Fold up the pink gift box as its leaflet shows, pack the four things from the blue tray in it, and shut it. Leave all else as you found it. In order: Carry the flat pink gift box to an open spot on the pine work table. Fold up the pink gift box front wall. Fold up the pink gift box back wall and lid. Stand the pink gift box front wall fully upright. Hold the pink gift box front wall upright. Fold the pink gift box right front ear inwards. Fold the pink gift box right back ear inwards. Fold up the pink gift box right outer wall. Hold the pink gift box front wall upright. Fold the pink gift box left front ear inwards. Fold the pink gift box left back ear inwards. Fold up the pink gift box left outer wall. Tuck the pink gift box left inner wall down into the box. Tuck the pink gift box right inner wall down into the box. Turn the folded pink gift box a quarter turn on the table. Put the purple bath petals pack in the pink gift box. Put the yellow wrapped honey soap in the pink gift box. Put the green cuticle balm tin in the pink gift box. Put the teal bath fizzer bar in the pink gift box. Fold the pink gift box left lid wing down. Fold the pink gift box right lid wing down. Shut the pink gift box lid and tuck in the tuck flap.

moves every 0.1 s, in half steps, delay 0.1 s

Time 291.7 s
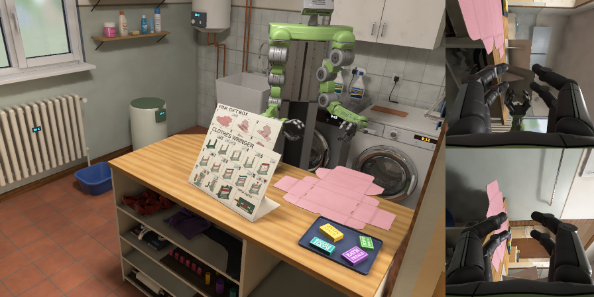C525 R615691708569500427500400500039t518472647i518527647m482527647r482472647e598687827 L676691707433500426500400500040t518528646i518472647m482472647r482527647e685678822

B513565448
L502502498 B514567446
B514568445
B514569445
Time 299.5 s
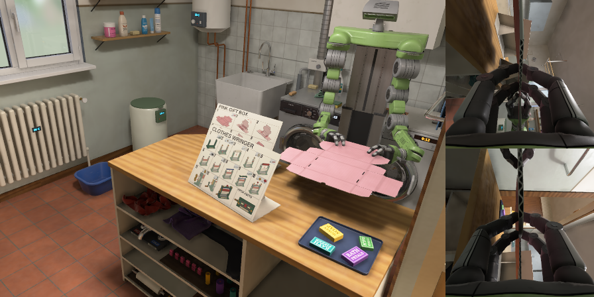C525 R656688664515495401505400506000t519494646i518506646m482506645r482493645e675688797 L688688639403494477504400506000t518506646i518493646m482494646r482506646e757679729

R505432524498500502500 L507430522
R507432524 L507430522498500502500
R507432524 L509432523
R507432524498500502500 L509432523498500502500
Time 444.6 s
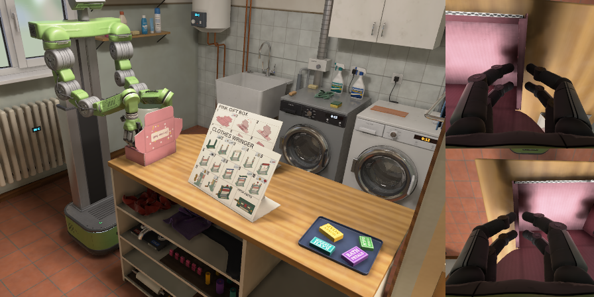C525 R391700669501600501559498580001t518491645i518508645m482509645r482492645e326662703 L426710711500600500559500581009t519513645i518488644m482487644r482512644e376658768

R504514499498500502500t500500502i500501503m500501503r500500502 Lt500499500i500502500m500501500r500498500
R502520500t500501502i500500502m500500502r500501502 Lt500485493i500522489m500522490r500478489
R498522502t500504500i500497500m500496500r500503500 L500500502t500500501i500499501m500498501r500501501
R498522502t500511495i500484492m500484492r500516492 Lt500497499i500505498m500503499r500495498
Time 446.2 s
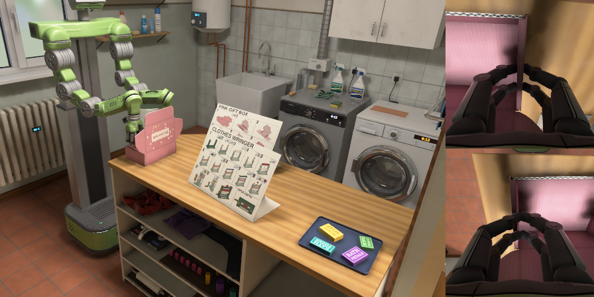C525 R392702669500600500559500580000t518496645i518506646m482506646r482496645e327662703 L426711710500600500559500581003t519510645i518491645m482491644r482509645e376659768

R498484500t500491502i500508501m500508501r500491502
R500484500i500507501r500493501
R498490502
hold
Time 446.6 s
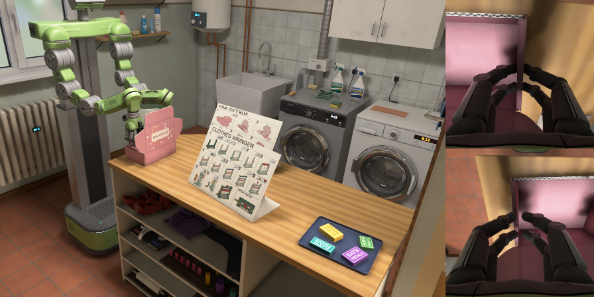C525 R392699669500600500559500580009t518487647i518512647m482512647r482488647e327661703 L426711710500600500559500581003t519510645i518491645m482491644r482509645e376659768

Rr500499500
R498498502
Rt500499500i500501500m500501500r500499500
R485498503t500497500i500503500m500503500r500497500
R470498504t500499500i500501500m500501500r500499500
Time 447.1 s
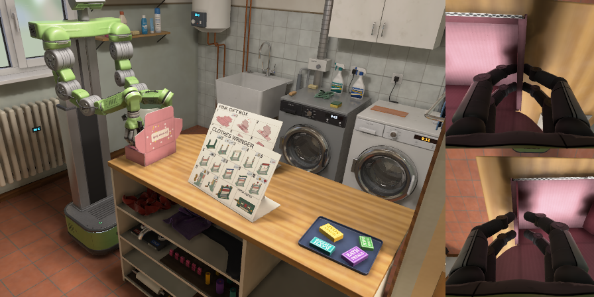C525 R392698669500600500559500580014t518485647i518515647m482515647r482485647e327660703 L426711710500600500559500581003t519510645i518491645m482491644r482509645e376659768

R460500503t500496500i500504500m500505500r500495500
R458500503t500499500i500501500m500501500r500499500
R460500503500502500500t500494500i500506500m500506500r500494500
R460498503t500499500i500501500m500501500r500499500
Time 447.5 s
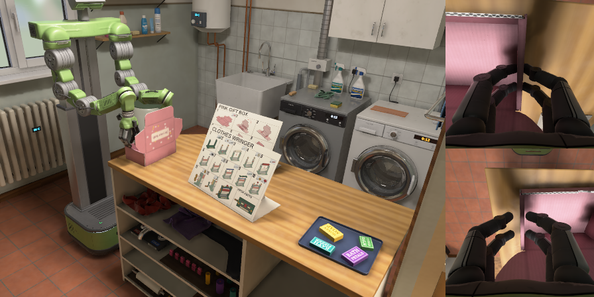C525 R383698669501600500560500580021t518481647i518519647m482519647r482481647e320662705 L426711710500600500559500581003t519510645i518491645m482491644r482509645e376659768

R460498503t500494500i500506500m500506500r500494500 L504498499500502500500
R460500505t500499500i500501500m500501500r500499500 L512498494500506500500
R460500505500502502500t500494500i500506500m500506500r500494500 L514498493500506500500
R460500503t500500499i500501500m500501500r500499500 L514500493500506500500
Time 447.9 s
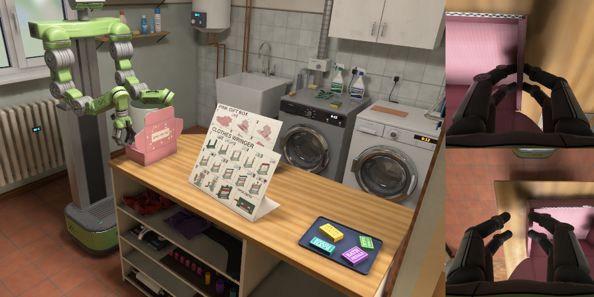C525 R376698670501600499560500580029t518477647i518522647m482522647r482478647e315663707 L428711709500600500561500579003t519510645i518491645m482491644r482509645e377658768

R460500503t500495500i500506500m500506500r500494500 L510498494
R460500503502502500500t500499500i500501500m500501500r500499500
R460498503t500494500i500506500m500506500r500494500
R458500503t500499500i500501500m500501500r500499500
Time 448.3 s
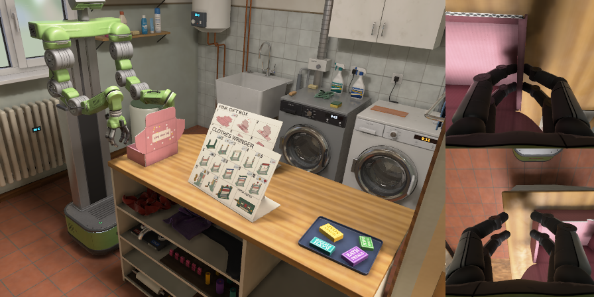C525 R367698670501600500562500579038t518473647i518527647m482527647r482473647e307664710 L430711708500600500563500578003t519510645i518491645m482491644r482509645e379657766

R460500505t500494500i500506500m500506500r500494500
R460500503t500499500i500501500m500501500r500499500
R460498503500502500500t500494500i500506500m500506500r500494500
R460500503t500499500i500501500m500501500r500499500
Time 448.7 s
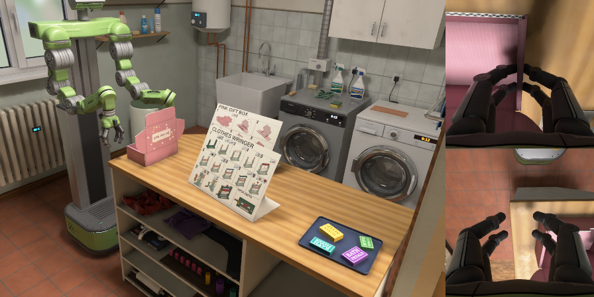C525 R359699671501600500562500579046t518468647i518531647m482531647r482469647e301664713 L430711708500600500563500578003t519510645i518491645m482491644r482509645e379657766

R460500503t500494500i500506500m500506500r500494500
R462500504500502502500t500492500i500509500m500509500r500491500
R472498504
hold
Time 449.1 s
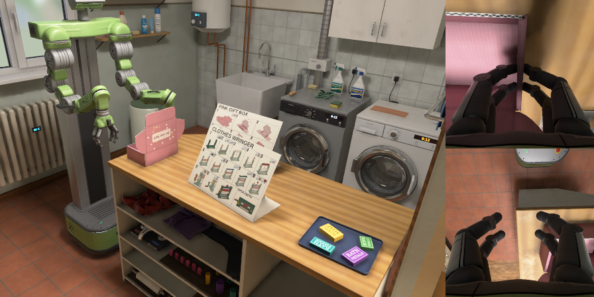C525 R352699671501600500563500578060t518461647i518538647m482538647r482462647e296664716 L430711708500600500563500578003t519510645i518491645m482491644r482509645e379657766

Lt499474483
hold
hold
B500497502
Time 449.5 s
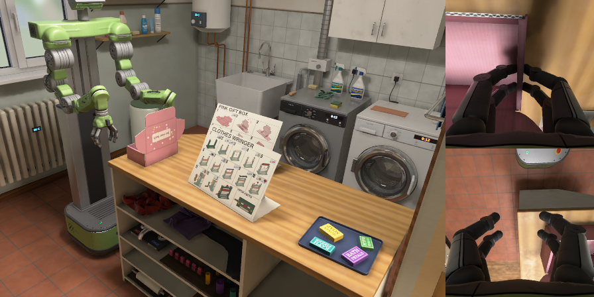C525 R352699671500600500563500578065t518459647i518541647m482541647r482459647e296664716 L430711708500600500563500578003t518510644i518491645m482490644r482509645e379657766

B500492507
B500485513
B501477520
B501470526
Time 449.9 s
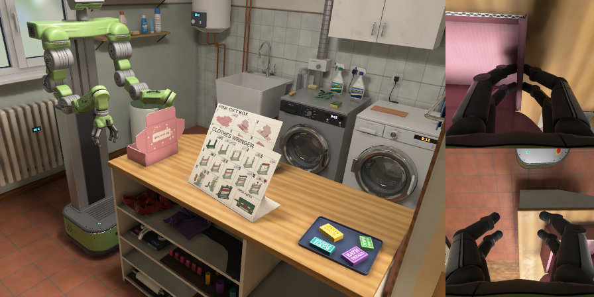C525 R352698670500600499561501579065t518459647i518541647m482541647r482459647e295664714 L429711709500600499561501579003t518510644i518491645m482490644r482509645e377657765

B501464531
B501458536
B502453541
B503448546
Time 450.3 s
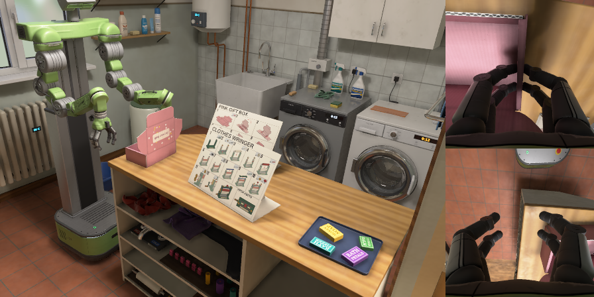C525 R353698661500600500552500586065t518459647i518541647m482541647r482459647e291664698 L425711708500600500552500586003t518510644i518491645m482490644r482509645e367657758

B503444549
L498500500 B503440552
B503436555
B504434557
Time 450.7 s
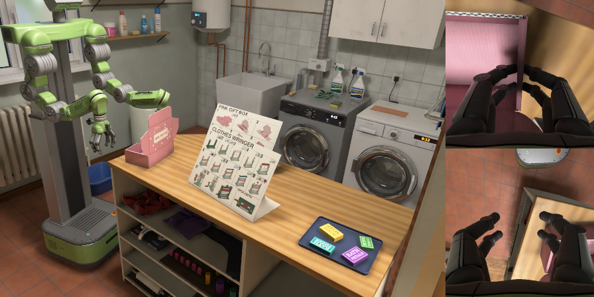C525 R356699650500600500538500592065t518459647i518541647m482541647r482459647e289664677 L420711708500600500538500592003t518510644i518491645m482490644r482509644e355657748

B504433559
B504432559
B504432559
B504433559
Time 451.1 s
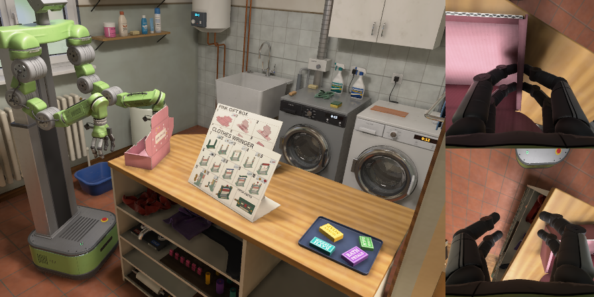C525 R361699637500600500522500598065t518459647i518541647m482541647r482459647e291664653 L414711705500600500522500598003t518510644i518491645m482490644r482509645e343657734

B504434558
B503436555
B503439552
Lt500474484 B503443550
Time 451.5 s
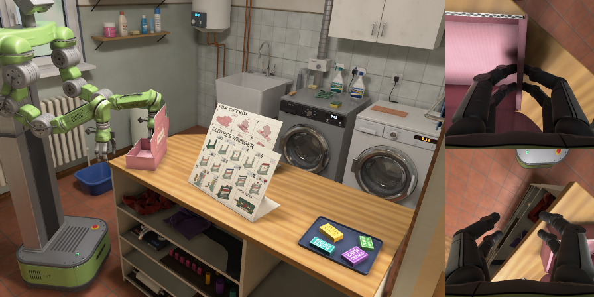C525 R367699628500600500508500600065t518459647i518541647m482541647r482459647e294664636 L410711703500600500508500600003t518510644i518491645m482490644r482509644e336657723

B503447546
B502452542
B502458537
B501464532
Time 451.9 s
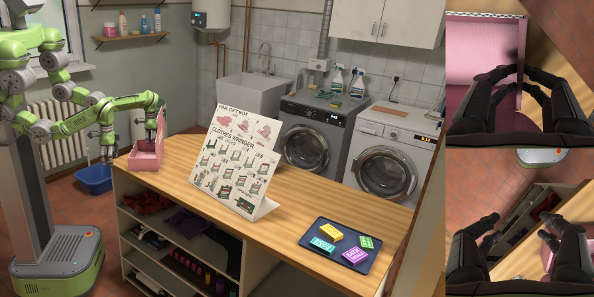C525 R374699619500600500494500600066t518459647i518541647m482541647r482459647e302664615 L406711700500600500493500600003t518510645i518491645m482490644r482509644e329657708

B501470526
B500477520
B500484514
B500491508
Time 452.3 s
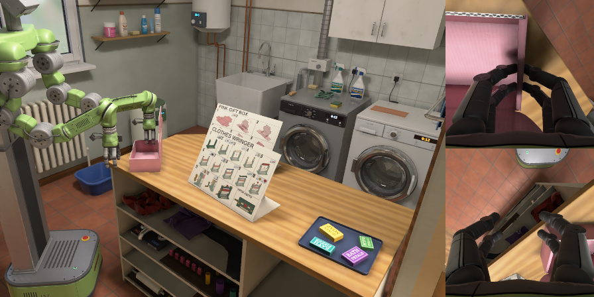C525 R377699616500600500487500599066t518459647i518541647m482541647r482459647e306664608 L404711698500600500487500599003t518510645i518491645m482490644r482509645e327657702

B500495504
B500494506
B500487513
B500478522
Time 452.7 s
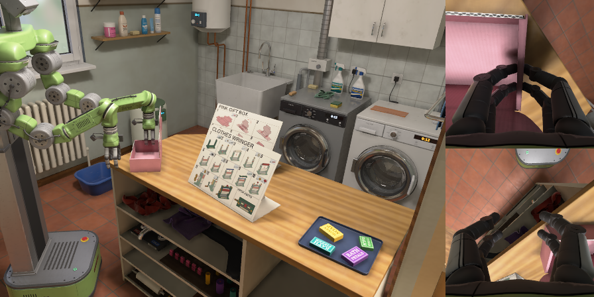C525 R378699617500600500486500599066t518459647i518541647m482541647r482459647e307664606 L404711699500600500486500599003t518510645i518491645m482490644r482509644e327657701

B500470529
B501462536
B501456543
B502450549
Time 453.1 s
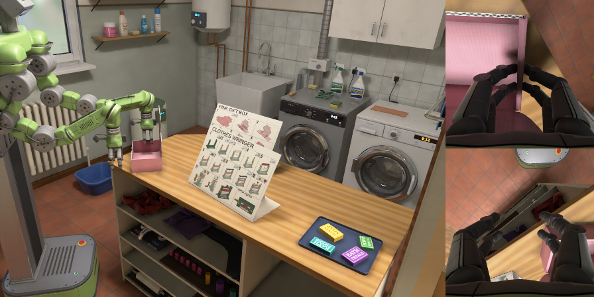C525 R383698613500600500477500597066t518459647i518541647m482541647r482459647e312664598 L401711698500600500477500597003t518510645i518491645m482490644r482509645e325657694

B502446553
B502441557
B502438561
B503435564
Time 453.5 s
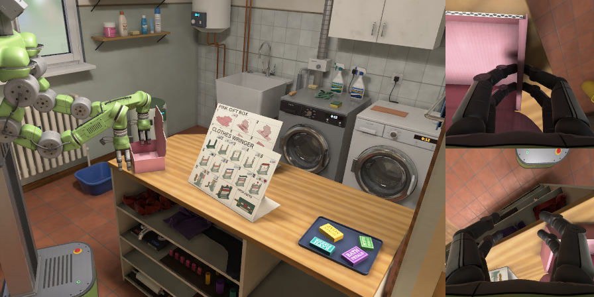C525 R393699610500600500460500592066t518459647i518541647m482541647r482459647e327664580 L396711696500600500460500592003t518510645i518491645m482490644r482509644e322657677

B504434565
B503433566
B503434565
B503435564
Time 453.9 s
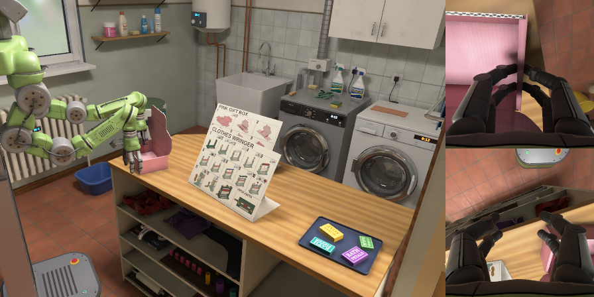C525 R404699607500600500445500584066t518459647i518541647m482541647r482459647e341664570 L392711693500600500445500584003t518510645i518491645m482490644r482509644e321657664

B503438561
B502441558
B502445554
B502450549
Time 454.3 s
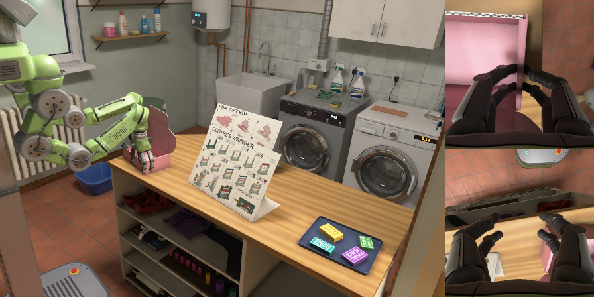C525 R416699607500600500430500572066t518459647i518541647m482541647r482459647e364664557 L388711689500600500430500571003t518510645i518491645m482490644r482509644e324657645

Lt501474484i499538472m499537474r499462472 B501456543
B501463537
B500470530
B500477523
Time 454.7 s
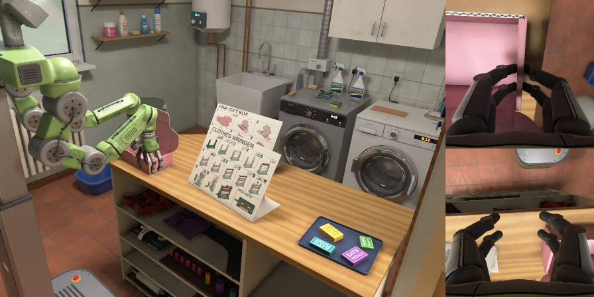C525 R422699608500600500423500564066t518459647i518541647m482541647r482459647e374664553 L386711687500600500423500564003t519510645i518491644m482491644r482509645e327657638

B500485515
B500493507
hold
hold
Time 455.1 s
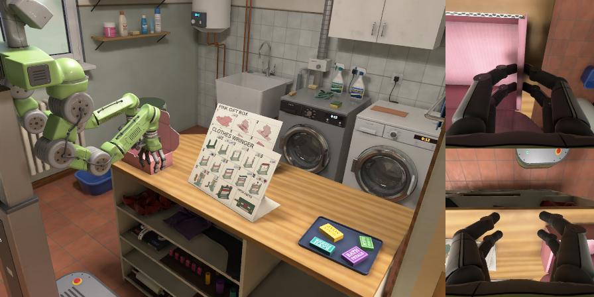C525 R424699609500600500421500561066t518459647i518541647m482541647r482459647e380664552 L385711686500600500421500561003t519510645i518491645m482491644r482509644e328657634

hold
hold
hold
Lt499475486i499537474m499535476r499463474
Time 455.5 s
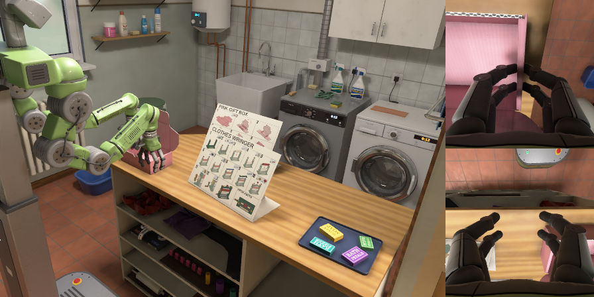C525 R424699609500600500421500561066t518459647i518541647m482541647r482459647e380664552 L385711686500600500421500561003t519510644i518491645m482491644r482509644e328657634

Lt499477487i499535476m499533478r499465476
Lt500479488i499533478m499531480r499467478
Lt500485492i499525485m499523487r499474485
Lt500490495i499517491m499516492r499482491
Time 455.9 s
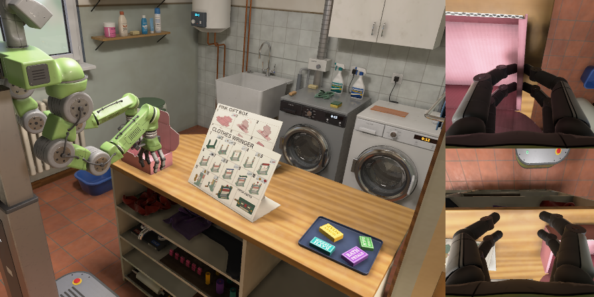C525 R424699609500600500421500561066t518459647i518541647m482541647r482459647e380664552 L385711686500600500421500561004t519510645i518491645m482490644r482510645e328657634

Lt500496498i500508497m500507497r500492497
Lt499500500i500499500m500501500r500499500
Lt500501500m500499500r500501500
L498496498t500499500m500501500r500499500
L498476498t500500499m500500499r500500499
L498450500i500500499
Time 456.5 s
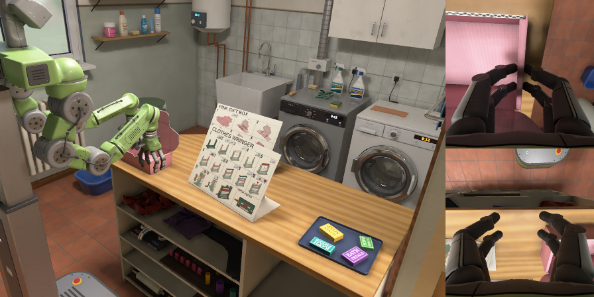C525 R424699609500600500421500561066t518459647i518541647m482541647r482459647e380664552 L385710686500600500421500561008t519513645i518489645m482488645r482512646e328657634

L491434496t500508500i500491500m500492500r500508500
L479438491t500505501i500494501m500495501r500506501
L466458486t500509501i500490501m500490501r500510501
L455480482t500503501i500495501m500495501r500505501
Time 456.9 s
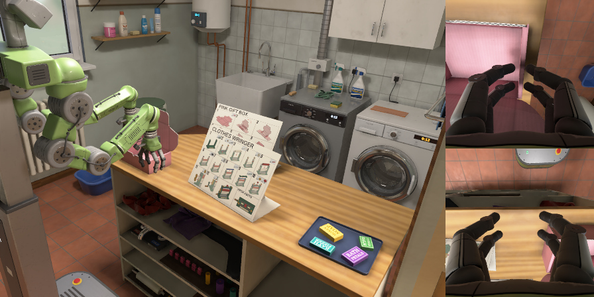C525 R424699609500600500421500561066t518459647i518541647m482541647r482459647e380664552 L383699685500600500421500561019t518518645i518483645m482483645r482517645e327653633

L448496478t500508501i500491501m500491501r500509501
L446502477t500503501i500497501m500497501r500503501
L446502477t500507500i500493500m500493500r500507500
L448502478t500502500i500498500m500498500r500502500
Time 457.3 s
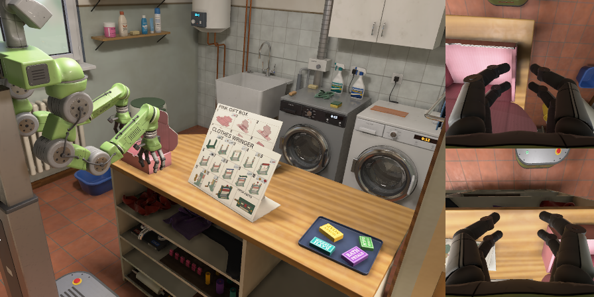C525 R424699609500600500421500561066t518459647i518541647m482541647r482459647e380664552 L372697681501600500421500561034t518525647i518475647m482475646r482525647e318655626

L448502478t500506500i500493500m500493500r500507500
L448502478t500501500i500498500m500498500r500502500
L448500478t500506500i500493500m500493500r500507500
L448500476t500502500i500498500m500498500r500502500
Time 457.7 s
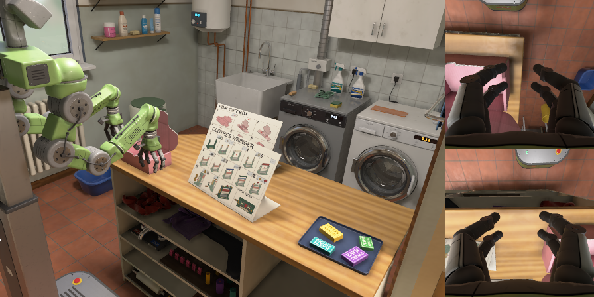C525 R424699609500600500421500561066t518459647i518541647m482541647r482459647e380664552 L362698677501600500421500561044t518530647i518470647m482470646r482530647e312656622

L448502478t500506500i500493500m500494500r500506500
L446502477t500502500i500498500m500498500r500502500
L448502478t500506500i500493500m500493500r500507500
L450502478t500506500i500494500m500494500r500506500
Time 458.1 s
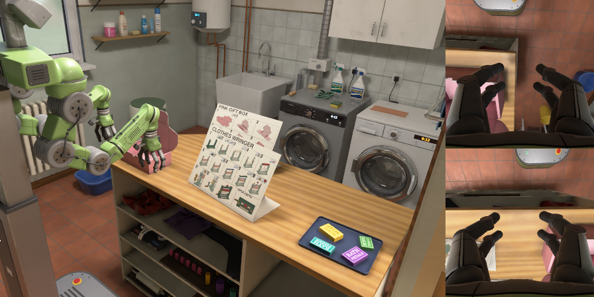C525 R424699609500600500421500561066t518459647i518541647m482541647r482459647e380664552 L352698672501600500421500561054t518535647i518465647m482465646r482535647e304657615

L467500484
L485500493r500503500
hold
L500500500
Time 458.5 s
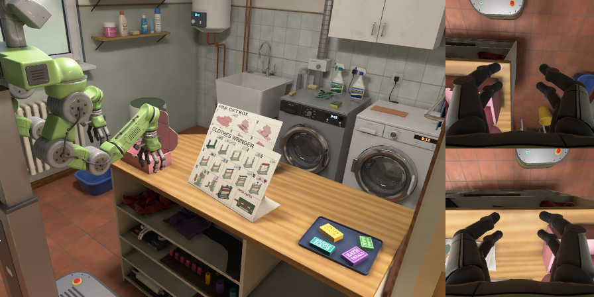C525 R424699609500600500421500561066t518459647i518541647m482541647r482459647e380664552 L345698669501600500421500561065t518541647i518460647m482460646r482540647e300658610

hold
B500499500
B500495500
B500490500
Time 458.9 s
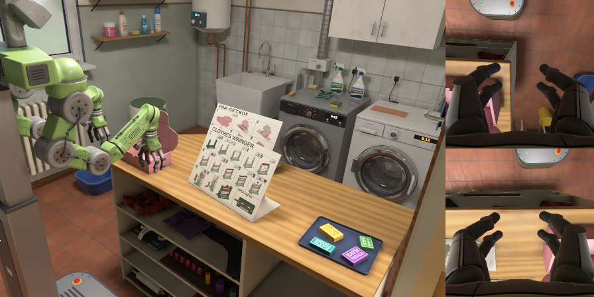C525 R424699609500600500421500561066t518459647i518541647m482541647r482459647e380664552 L345698669500600500421500561066t518541647i518459647m482460646r482541647e301658610

B501484500
B501480500
B501475499
B501471499
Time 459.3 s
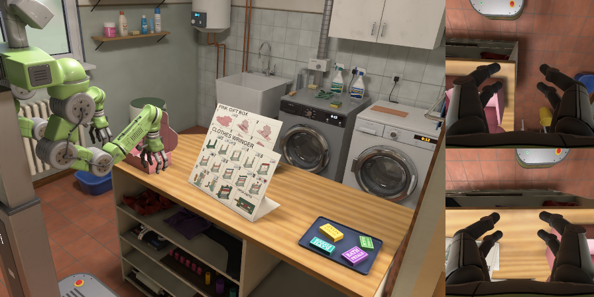C525 R428698606500600500421500561066t518459647i518541647m482541647r482459647e385664549 L349698666500600500421500561066t518541647i518459647m482460646r482541647e305658607

B501467499
B501463500
B501458500
B502454500
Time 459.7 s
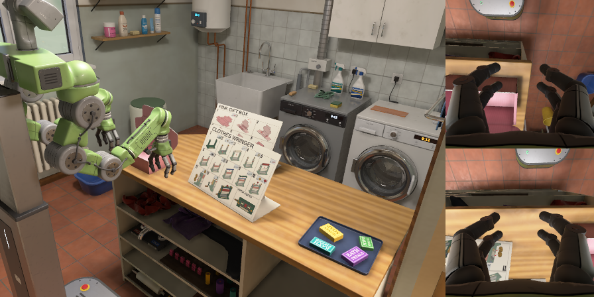C525 R441698596500600500421500561066t518459647i518541647m482541647r482459647e399664538 L362698657500600500421500561066t518541647i518459647m482460646r482541647e320658597

B502451499
B502448499
B502444499
B502441499
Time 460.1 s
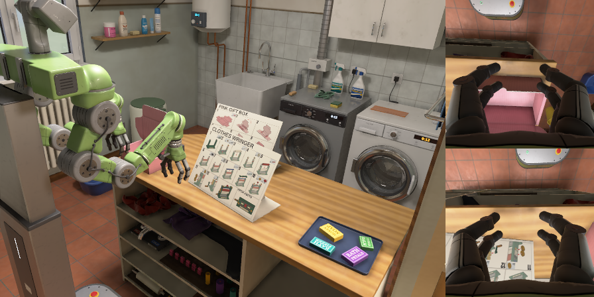C525 R458699584500600500421500562066t518459647i518541647m482541647r482459647e417664525 L380698645500600500421500561066t518541647i518459647m482460646r482541647e337658584

B502439499
B502437499
B502434499
B503432499
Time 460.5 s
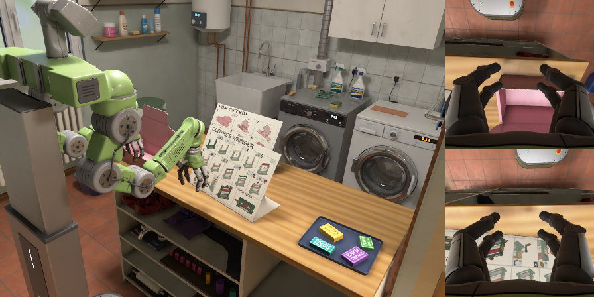C525 R477699570500600500421500562066t518459647i518541647m482541647r482459647e432664514 L398698632500600500421500561066t518541647i518459647m482460646r482541647e353658573

B503431499
B503429499
B502428499
B502428499
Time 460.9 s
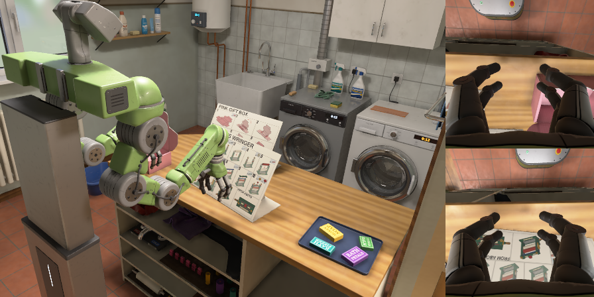C525 R503699551500600500422500562066t518459647i518541647m482541647r482459647e462664492 L425698613500600500421500562066t518541647i518459647m482460646r482541647e383658552

B502428499
B503427499
B503427499
B503429499
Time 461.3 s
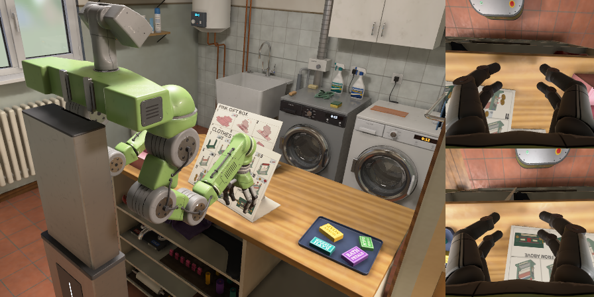C525 R525699535500600500422500562066t518459647i518541647m482541647r482459647e480664479 L446698596500600500421500562066t518541647i518459647m482460646r482541647e401658538

B502430499
B502431499
B502432499
B503434499
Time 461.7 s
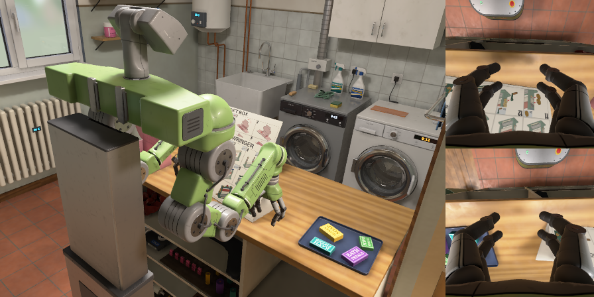C525 R552699515500600500422500562066t518459647i518541647m482541647r482459647e510664457 L474698577500600500422500562066t518541647i518459647m482460646r482541647e431658517

B503436499
B502439499
B502442500
B502444500
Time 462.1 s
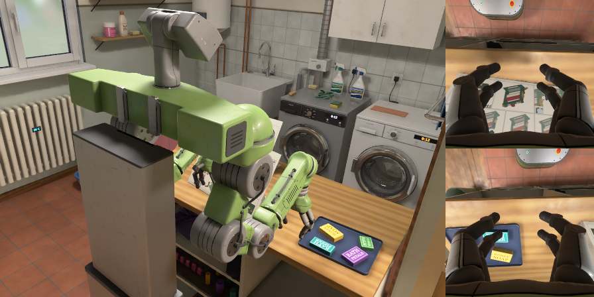C525 R573699499500600500422500563066t518459647i518541647m482541647r482459647e530664442 L495698561500600500422500562066t518541647i518459647m482460646r482541647e452658502

B502448499
B501451499
B502455499
B502459500
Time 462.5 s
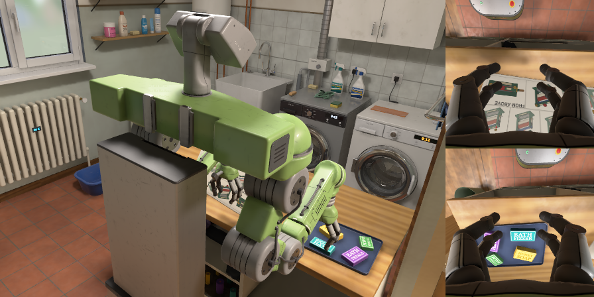C525 R591699486500600500422500563066t518459647i518541647m482541647r482459647e547664429 L513698548500600500422500562066t518541647i518459647m482460646r482541647e469658489

B501463499
B501467500
B501472500
B501476500
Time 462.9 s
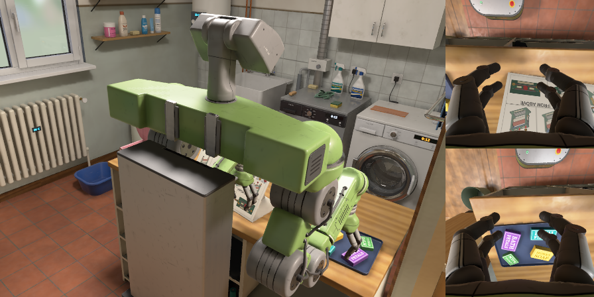C525 R603699477500600500422500563066t518459647i518541647m482541647r482459647e558664421 L525698539500600500422500562066t518541647i518459647m482460646r482541647e480658481

B500481499
B501485499
B501490500
hold
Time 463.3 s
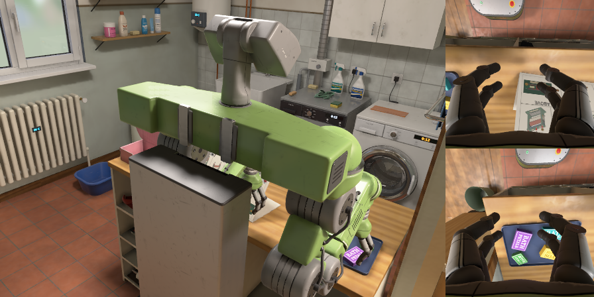C525 R608699473500600500422500563066t518459647i518541647m482541647r482459647e563664417 L531698535500600500422500563066t518541647i518459647m482460646r482541647e484658477

hold
hold
hold
hold
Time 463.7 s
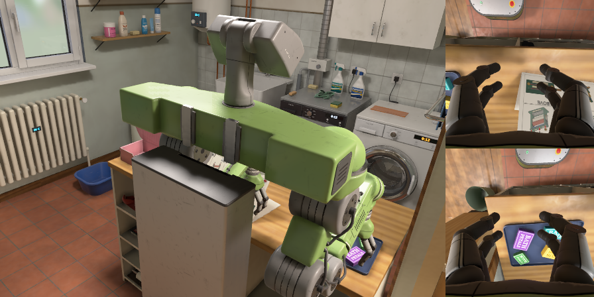C525 R609699473500600500422500563066t518459647i518541647m482541647r482459647e564664417 L531698535500600500422500563066t518541647i518459647m482460646r482541647e485658477

hold
R502500500
R513506515500506500500t500499500i500501500r500499500
R523512534500512500500t500497500i500502500m500502500r500498500e524498530
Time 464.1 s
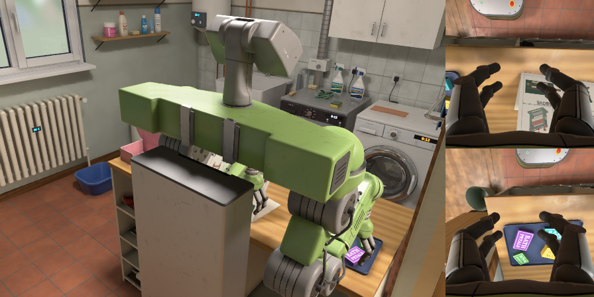C525 R609699473500600500422500563066t518459647i518541647m482541647r482459647e564664417 L531698535500600500422500563066t518541647i518459647m482460646r482541647e485658477

R537518554500518500500e537492545
R546520568500522500500t500498500i500503500m500503500r500497500e541486554
R550524571502524498500t500498500e544486557
R549522566502522498500t500498500i500503500m500503500r500497500e543488555
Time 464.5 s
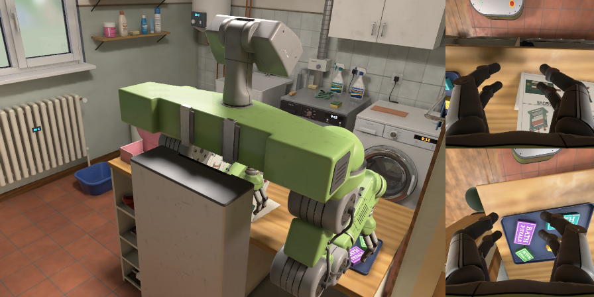C525 R616702483499600499430500572070t518457647i518543647m482543647r482457647e571663426 L531698535500600500422500563066t518541647i518459647m482460646r482541647e485658477

R539518554502520498500
R530512542502516498500r500499500
R516506522
hold
